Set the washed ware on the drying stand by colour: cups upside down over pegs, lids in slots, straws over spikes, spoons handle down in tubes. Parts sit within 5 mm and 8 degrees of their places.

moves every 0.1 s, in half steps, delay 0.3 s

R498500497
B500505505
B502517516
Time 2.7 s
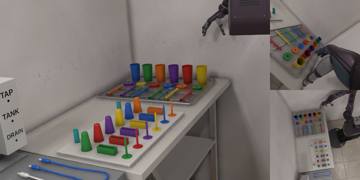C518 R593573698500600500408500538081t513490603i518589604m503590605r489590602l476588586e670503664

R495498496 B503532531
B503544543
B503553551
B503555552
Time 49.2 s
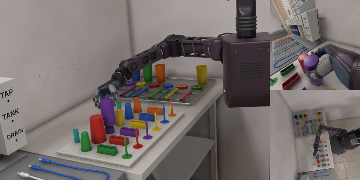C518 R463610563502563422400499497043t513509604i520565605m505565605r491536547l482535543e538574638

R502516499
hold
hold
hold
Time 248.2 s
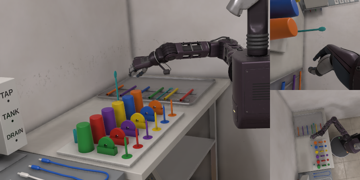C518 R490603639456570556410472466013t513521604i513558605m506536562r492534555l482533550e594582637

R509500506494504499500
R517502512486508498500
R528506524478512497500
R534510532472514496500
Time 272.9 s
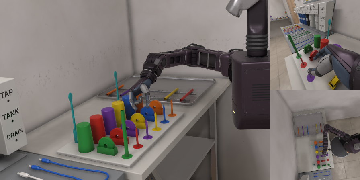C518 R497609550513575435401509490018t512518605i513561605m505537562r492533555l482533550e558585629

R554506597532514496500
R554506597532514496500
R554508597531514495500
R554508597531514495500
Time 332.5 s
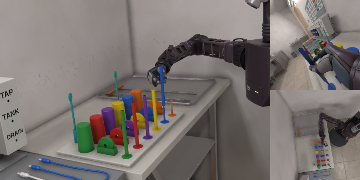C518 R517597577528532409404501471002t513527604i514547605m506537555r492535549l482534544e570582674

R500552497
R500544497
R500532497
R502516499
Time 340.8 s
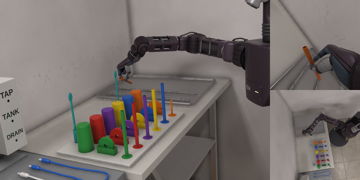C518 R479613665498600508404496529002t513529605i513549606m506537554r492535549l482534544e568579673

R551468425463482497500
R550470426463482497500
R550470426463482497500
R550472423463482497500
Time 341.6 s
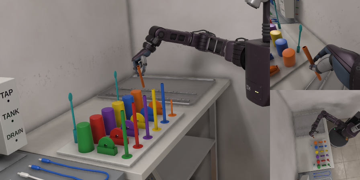C518 R499600635504592460400506505002t513529605i513549606m506537554r492535549l482534544e580579678

R550480423463482497500
R549484421463482497500
R549488421462482499500
R549492421463484497500
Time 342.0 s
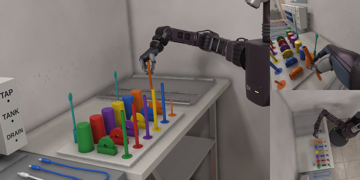C518 R509595620510580440401506492002t513529605i513549606m506537554r492535549l482534544e585580680

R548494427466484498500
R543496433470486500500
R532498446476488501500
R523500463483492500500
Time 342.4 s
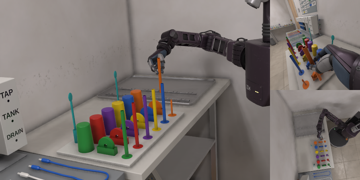C518 R519593604519563424402504479002t513529605i513549606m506537554r492535549l482534544e587581681

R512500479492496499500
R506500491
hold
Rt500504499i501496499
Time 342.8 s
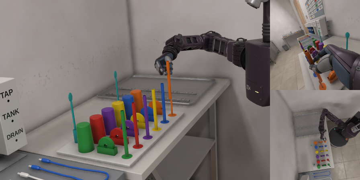C518 R526592595524551417404500472002t513529605i513549606m506537554r492535549l482534544e588581681

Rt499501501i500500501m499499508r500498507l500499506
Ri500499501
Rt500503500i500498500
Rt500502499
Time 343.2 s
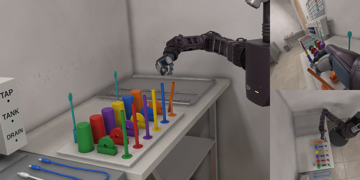C518 R526592594525550417404500472000t513534603i514544604m506537554r492535549l482534544e588581681

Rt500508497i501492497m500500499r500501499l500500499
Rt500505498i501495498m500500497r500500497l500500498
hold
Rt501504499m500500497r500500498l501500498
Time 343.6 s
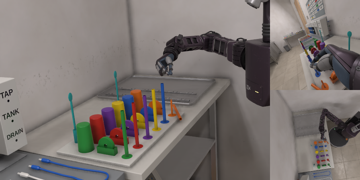C518 R526592594525551417404500472000t513534604i514544606m505536562r492533555l482533550e588581681

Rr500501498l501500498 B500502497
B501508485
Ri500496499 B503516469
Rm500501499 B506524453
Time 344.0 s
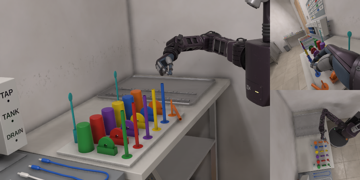C518 R526592594525551417404500472000t513534604i514543605m505536559r492534552l482533548e588581681

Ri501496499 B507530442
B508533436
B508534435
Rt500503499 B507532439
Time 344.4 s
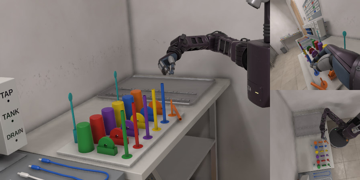C518 R529592597515550415402500482000t513534604i514544605m505537557r492534551l482533546e602581675

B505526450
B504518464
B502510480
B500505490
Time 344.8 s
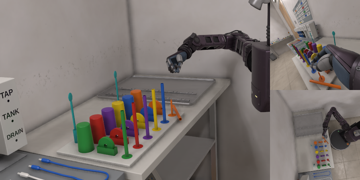C518 R535592601501551414400500499000t513534604i515544606m505537557r492534551l482533546e618581667

B499508484
B497517468
B496527452
Ri500497499 B496533441
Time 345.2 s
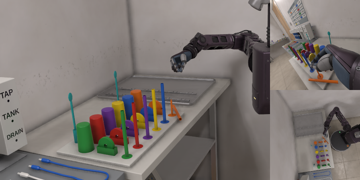C518 R538592603494551414400500507000t513534604i515543606m505537557r492534551l482533546e626581662

B496536435
B496535436
B496532441
B497526451
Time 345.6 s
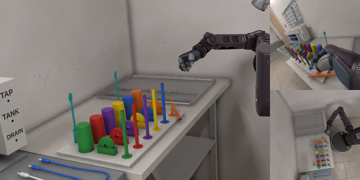C518 R546592603483551415402500520000t513534604i514543606m505537557r492534551l482533546e641581651

B498518466
B499509483
B498505490
B495508481
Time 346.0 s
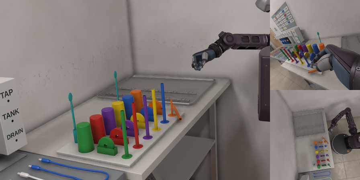C518 R558592602467551420408500538000t512534604i514543605m505537557r492534551l482533546e661581630

B491516464
B487524450
B485530439
B484531435
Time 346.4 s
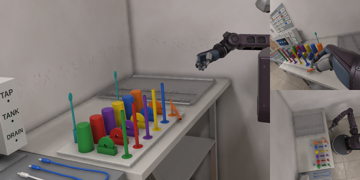C518 R562593603463550422410501543000t512534604i514543605m505537557r492534551l482533546e668581623

B484531435
B486528442
B489522453
B492514468
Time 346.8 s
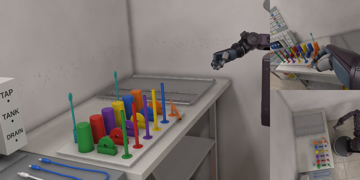C518 R576592598451551429418500557000t512534604i514543605m505537557r492534551l482533546e682581604

B496507485
hold
hold
hold
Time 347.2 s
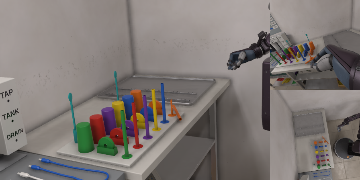C518 R588592592441551437427500569000t512534604i514543605m505537557r492534551l482533546e694581583

hold
hold
hold
hold
